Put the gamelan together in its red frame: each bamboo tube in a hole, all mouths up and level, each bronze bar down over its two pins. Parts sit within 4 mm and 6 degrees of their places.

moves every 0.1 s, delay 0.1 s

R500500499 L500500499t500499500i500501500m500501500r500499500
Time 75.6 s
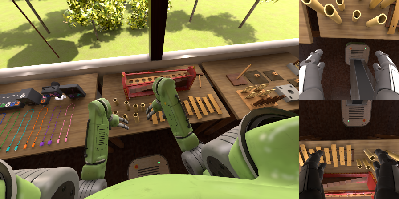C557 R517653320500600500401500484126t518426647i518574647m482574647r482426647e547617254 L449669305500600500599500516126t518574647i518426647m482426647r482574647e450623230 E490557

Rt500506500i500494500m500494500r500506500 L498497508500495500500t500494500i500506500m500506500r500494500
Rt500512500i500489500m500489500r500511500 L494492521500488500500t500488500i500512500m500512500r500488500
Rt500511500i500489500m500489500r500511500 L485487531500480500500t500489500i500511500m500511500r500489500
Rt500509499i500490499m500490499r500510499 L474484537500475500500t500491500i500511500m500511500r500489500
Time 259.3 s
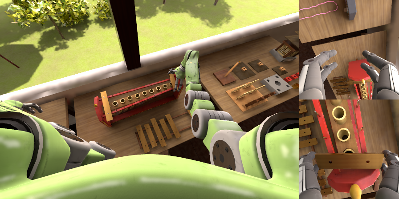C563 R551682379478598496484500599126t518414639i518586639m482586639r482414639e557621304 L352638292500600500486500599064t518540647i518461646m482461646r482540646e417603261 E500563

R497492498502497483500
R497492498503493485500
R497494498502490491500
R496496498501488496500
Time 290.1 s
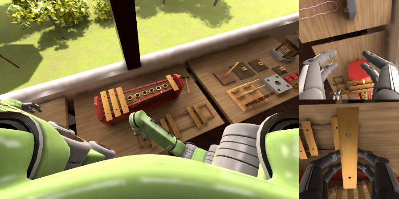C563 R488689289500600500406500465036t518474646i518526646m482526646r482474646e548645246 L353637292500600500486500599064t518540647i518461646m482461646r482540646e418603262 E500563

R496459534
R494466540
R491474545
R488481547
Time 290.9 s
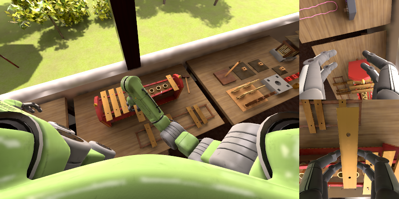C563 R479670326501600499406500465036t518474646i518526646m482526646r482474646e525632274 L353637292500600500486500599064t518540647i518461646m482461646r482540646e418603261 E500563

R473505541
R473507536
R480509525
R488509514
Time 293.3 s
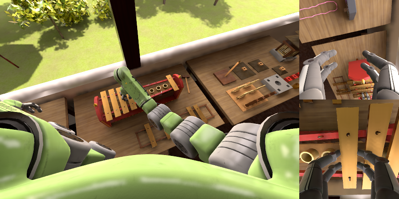C563 R466683346500600500407500464036t518474646i518526646m482526646r482474646e515626287 L353637292500600500486500599064t518540647i518461646m482461646r482540646e418603261 E500563

hold
R501497499t500513496i500483495m500483495r500517495
R501498499t500506498i500492498m500492498r500508498
R501497499t500499500i500501500m500501500r500499500
R501494499t500499500
R503484497t500499500i500501500m500501500r500499500
R509476494t500498500i500502500m500502500r500498500
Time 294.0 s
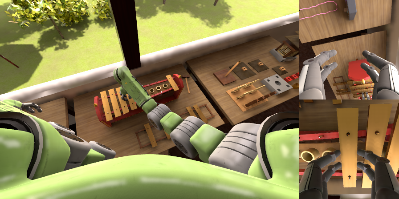C563 R466679346500600500407500464040t518472646i518528646m482528646r482472646e515625287 L353637292500600500486500599064t518540647i518461646m482461646r482540646e418603261 E500563

R524477488t500495500i500506500m500506500r500495500
R538481481t500489500i500511500m500511500r500489500
R548489476i500510500m500510500
R551498474
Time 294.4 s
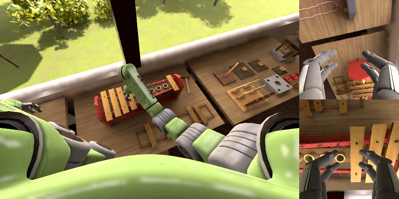C563 R480671339499600501407500464059t518462646i518537646m482537646r482463646e525631279 L353637292500600500486500599064t518540647i518461646m482461646r482540646e419603261 E500563

R551509474
R550516475
R549521476
R548524476
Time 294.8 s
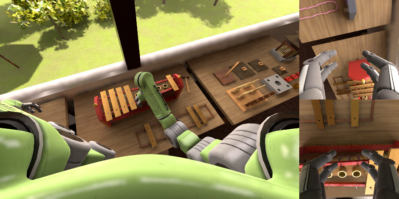C563 R500677329499600501407499464063t518460646i518539646m482539646r482461646e538639266 L353637292500600500486500599064t518540647i518461646m482461646r482540646e418603262 E500563

R548527476
R546528476
R545529477
R544529477
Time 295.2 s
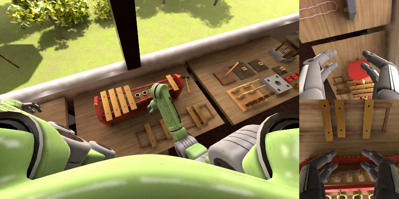C563 R520689319499600500407499464063t518460646i518540646m482540646r482461646e549644249 L353637292500600500486500599064t518540647i518461646m482461646r482540646e418603262 E500563

R544530478
R543531478
R541533479
R539535480
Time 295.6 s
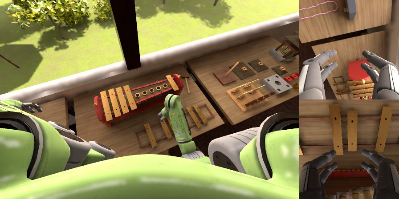C563 R538702310499600500407499464063t518460646i518540646m482540646r482461646e553645234 L352637292500600500486500599064t518540647i518461646m482461646r482540646e418603262 E500563

R536538482
R531539484
R520535489
R510527495
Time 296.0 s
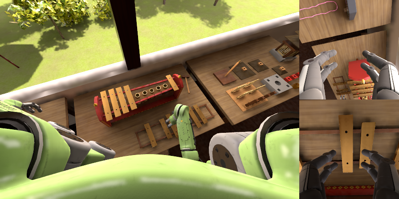C563 R550719303499600500407499464063t518460646i518540646m482540646r482461646e551645227 L352637292500600500486500599064t518540647i518461646m482461646r482540646e418603262 E500563

R504514499
R501504499
hold
hold
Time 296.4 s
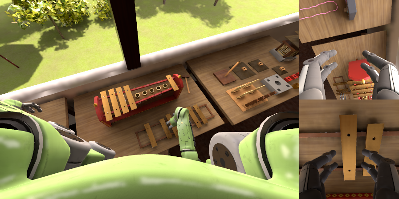C563 R551722302500600500407500464063t518460646i518540646m482540646r482461646e551645227 L352637292500600500486500599064t518540647i518461646m482461646r482540646e418603262 E500563

R501509500500501500500t500503500i500497500m500497500r500503500
R501517500t500508500i500492500m500492500r500508500
R501516499t500512500i500488500m500488500r500512500
R501510499t500512500i500488500m500488500r500512500
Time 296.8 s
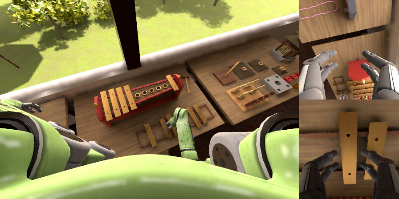C563 R551728302500600499406500465049t518468646i518533646m482533646r482468646e551646228 L352637292500600500486500599064t518540647i518461646m482461646r482540646e418603262 E500563

R501505500t500501500i500499500m500499500r500501500
Rt500504499i500494499m500494499r500506499
Rt500510497i500486496m500486496r500514496
Rt500516495i500477493m500477493r500522493
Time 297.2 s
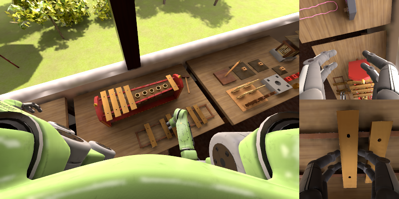C563 R551729303500600500406500465037t518474646i518527646m482527646r482474646e551646229 L352637292500600500486500599064t518540647i518461646m482461646r482540646e418603262 E500563

Rm500479494
R500498499t500514496r500520494
R500492499i500480494
R501484500
R501476500
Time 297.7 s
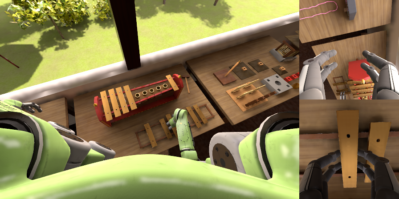C563 R551726302500600500406500465036t518474646i518526646m482526646r482474646e551646227 L352637292500600500486500599064t518540647i518461646m482461646r482540646e417603262 E500563

R500475499
R500481499
hold
hold
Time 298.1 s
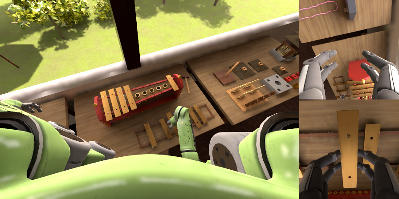C563 R551719302500600500406500465036t518474646i518526646m482526646r482474646e551645226 L352637292500600500486500599064t518540647i518461646m482461646r482540646e418603262 E500563

hold
R499483502
R495467503
R489458507
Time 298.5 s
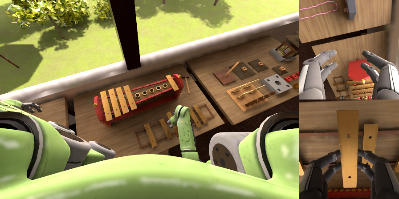C563 R550713303500600500406500465036t518474646i518526646m482526646r482474646e551645226 L352637292500600500486500599064t518540647i518461646m482461646r482540646e417603262 E500563

R483455510
R478454515
R475456518
R472458519
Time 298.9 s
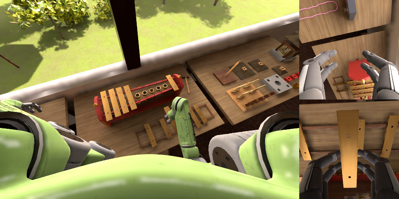C563 R541694310501600500406501465036t518474646i518526646m482526646r482474646e552645234 L352637292500600500486500599064t518540647i518461646m482461646r482540646e418603262 E500563

R470460520
R468463521
R466466522
R464470523
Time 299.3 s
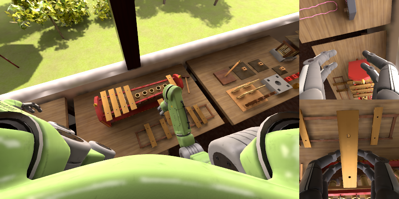C563 R527679319501600500406501465036t518474646i518526646m482526646r482474646e549641249 L352637292500600500486500599064t518540647i518461646m482461646r482540646e418603262 E500563

R463474525
R461479526
R460484526
R459489527
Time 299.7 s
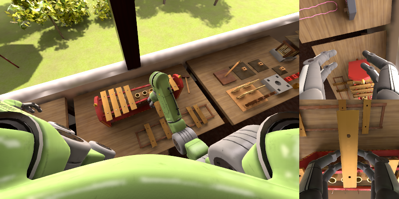C563 R510671331501600499406501465036t518474646i518526646m482526646r482474646e541635266 L352637292500600500486500599064t518540647i518461646m482461646r482540646e418603262 E500563

R458494528
R458499528
R459502527
R460506526
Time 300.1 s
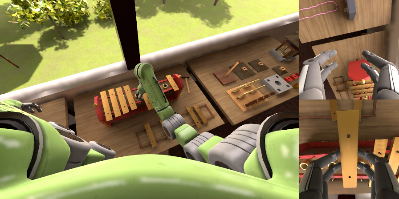C563 R492671343501600499406501465036t518474646i518526646m482526646r482474646e529632281 L353637292500600500486500599064t518540647i518461646m482461646r482540646e418603261 E500563

R464509524
R474510517
R485510509
R495506503
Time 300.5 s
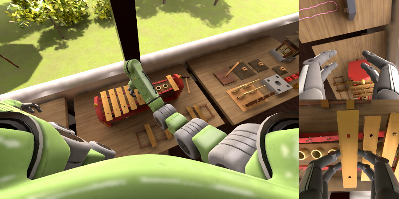C563 R480676351501600499406501465036t518474646i518526646m482526646r482474646e522627288 L353637292500600500486500599064t518540647i518461646m482461646r482540646e419603261 E500563

Re502490498
R502498499
Re502489498
hold
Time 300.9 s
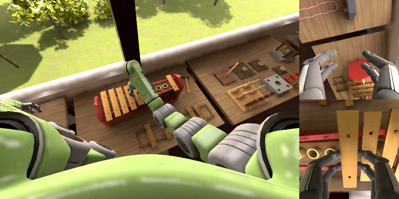C563 R479677352500600500406500465036t518474646i518526646m482526646r482474646e521628288 L353637292500600500486500599064t518540647i518461646m482461646r482540646e418603261 E500563

hold
R501503500
R502509499
R503512499
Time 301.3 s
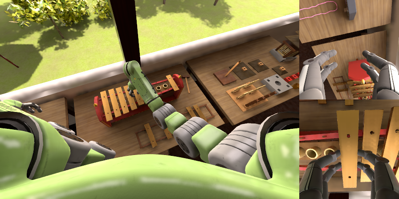C563 R480679352500600500406500465036t518474646i518526646m482526646r482474646e522628288 L353637292500600500486500599064t518540647i518461646m482461646r482540646e418603261 E500563

R502511499
R501505499
hold
hold
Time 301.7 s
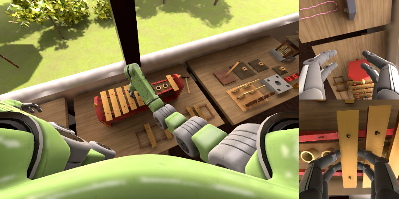C563 R480683352500600500406500465036t518474646i518526646m482526646r482474646e522629288 L353637292500600500486500599064t518540647i518461646m482461646r482540646e418603261 E500563

R500500498t500507498i500490497m500489497r500510497
R500499498500499500500t500501500i500499500m500499500r500501500
R501497498t500499500i500501500m500501500r500499500
R501494498t500499500i500502500m500502500r500499500
R504486498t500499500i500502500m500502500r500499500
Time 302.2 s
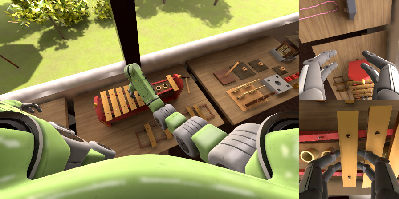C563 R480682352500600500407500464041t518471646i518528646m482528646r482471646e522628288 L353637292500600500486500599064t518540647i518461646m482461646r482540646e418603261 E500563

R510478496t500498500i500503500m500503500r500498500
R525477493t500492500i500509500m500509500r500492500
R541481489t500490500i500511500m500511500r500490500
R552487487t500492500
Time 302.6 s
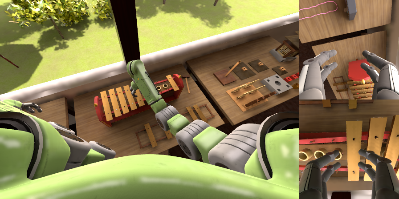C563 R490673349500600500407500464055t518464647i518536646m482535646r482465646e528631285 L353637292500600500486500599064t518540647i518461646m482461646r482540646e419603261 E500563

R556494486r500495500
R556502485
R555508485t500499500
R555512486
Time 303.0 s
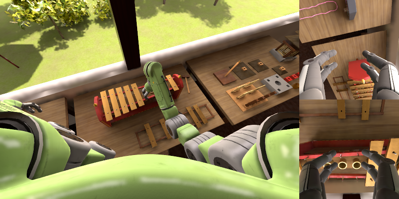C563 R512673343499600500407499464063t518460646i518540646m482540646r482460646e539636275 L353637292500600500486500599064t518540647i518461646m482461646r482540646e418603262 E500563

R554515486
R554518486
R553520487
R552521486
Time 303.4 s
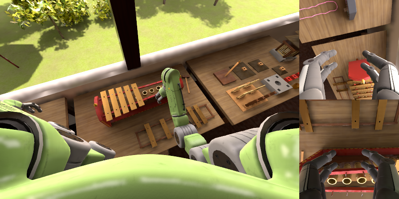C563 R535680338499600500407499464064t518460646i518540646m482540646r482460646e548641265 L353637292500600500486500599064t518540647i518461646m482461646r482540646e418603262 E500563

R552521486 L501499499
R551522486
R551523487
R550523487
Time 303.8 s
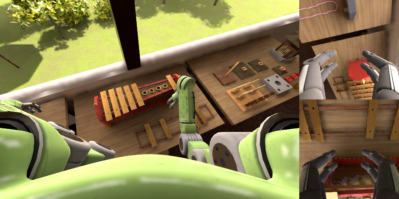C563 R557690332499600500407499464064t518460646i518540646m482540646r482460646e552644257 L352637292500600500486500599064t518540647i518461646m482461646r482540646e418603262 E500563

R550524487
R550525487
R549525487e505499495
R547528487
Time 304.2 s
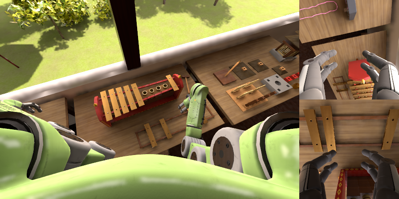C563 R578701326499600499407499464064t518460646i518540646m482540646r482460646e554645254 L352638292500600500486500599064t518540647i518461646m482461646r482540646e417603262 E500563

R546531488
R542534490
R535536491
R523533494
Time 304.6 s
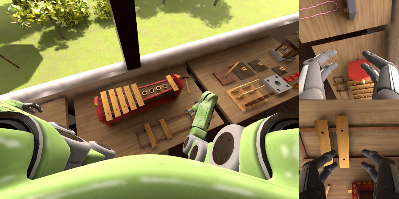C563 R596716321499600499407499464064t518460646i518540646m482540646r482460646e558646256 L352638292500600500486500599064t518540647i518461646m482461646r482540646e417604262 E500563

R511526497501501499500
R504514499
R501504499
hold
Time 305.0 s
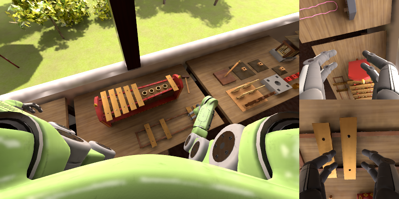C563 R599723321500600500406500465064t518460646i518540646m482540646r482460646e559646257 L352638292500600500486500599064t518540647i518461646m482461646r482540646e417604262 E500563

hold
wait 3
R500500500
hold
hold
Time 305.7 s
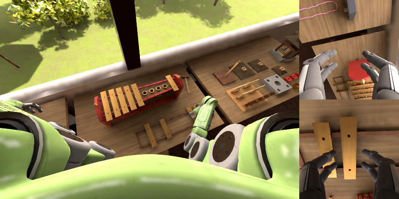C563 R599723321500600500406500465064t518460646i518540646m482540646r482460646e559646257 L352638292500600500486500599064t518540647i518461646m482461646r482540646e417604262 E500563

hold
R501508499t500506500i500494500m500494500r500506500
R501517499t500511500i500489500m500489500r500511500
R500516499t500512500i500488500m500488500r500512500
R500510499t500511500i500488500m500488500r500512500
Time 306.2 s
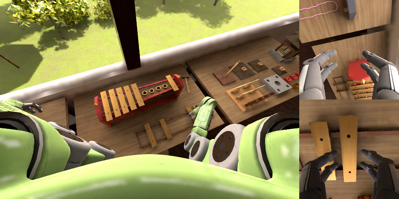C563 R599728321500600500406500465049t518468647i518533646m482533646r482467647e559646258 L352638292500600500486500599064t518540647i518461646m482461646r482540646e417604262 E500563

R501505499t500504499i500494499m500494499r500506499
Rt500508498i500488497m500488497r500512497
R500501498t500513496i500480494m500480494r500519494
Rt500514495i500479493m500479493r500520493
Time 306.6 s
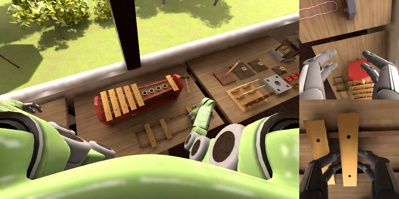C563 R599730321500600500406500465037t518474646i518527646m482527646r482474646e560646258 L352638292500600500486500599064t518540647i518461646m482461646r482540646e418604262 E500563

hold
R500499499
R500492499i500481494
R500484500t500514496
R502476501
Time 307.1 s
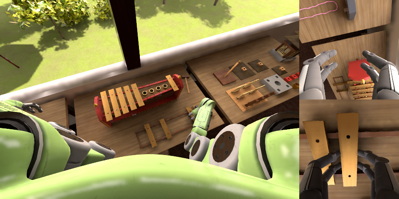C563 R598728320500600500407500465036t518474646i518526646m482526646r482474646e559646257 L352638292500600500486500599064t518540647i518461646m482461646r482540646e417604262 E500563

R501473500
R500481499
hold
hold
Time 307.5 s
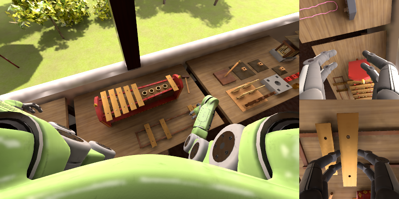C563 R598720320500600500406500465036t518474646i518526646m482526646r482474646e558646256 L352638292500600500486500599064t518540647i518461646m482461646r482540646e417604262 E500563

hold
R489486501
R476474501
R467466502
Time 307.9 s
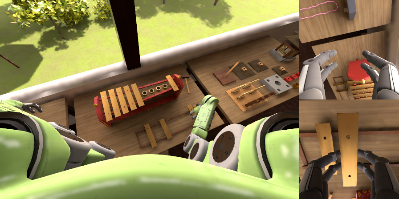C563 R595717321500600500407500465036t518474646i518526646m482526646r482474646e556646253 L352638292500600500486500599064t518540647i518461646m482461646r482540646e417604261 E500563

R462463503
R460460504
R459461505
R459462507
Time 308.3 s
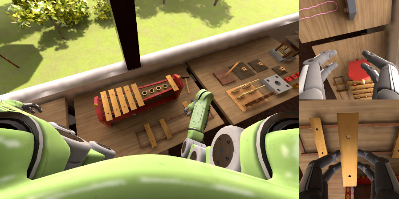C563 R579701323501600500406501465036t518474646i518526646m482526646r482474646e553645250 L352638292500600500486500599064t518540647i518461646m482461646r482540646e418604262 E500563

R458463508
R457464509
R456465509
R455467511
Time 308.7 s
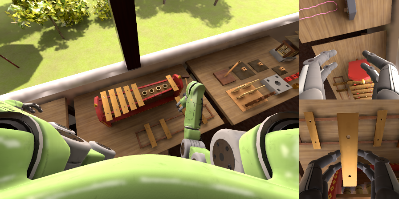C563 R560686327501600500406501465036t518474646i518526646m482526646r482474646e552643253 L352638292500600500486500599064t518540647i518461646m482461646r482540646e417604262 E500563

R455469512
R454470514
R453473516
R453477517
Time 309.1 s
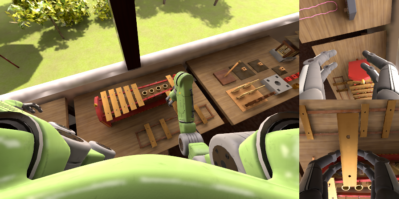C563 R541673333501600500406501465036t518474646i518526646m482526646r482474646e548637263 L352638292500600500486500599064t518540647i518461646m482461646r482540646e418604262 E500563

R452480518
R451485520
R451491522
R452499524
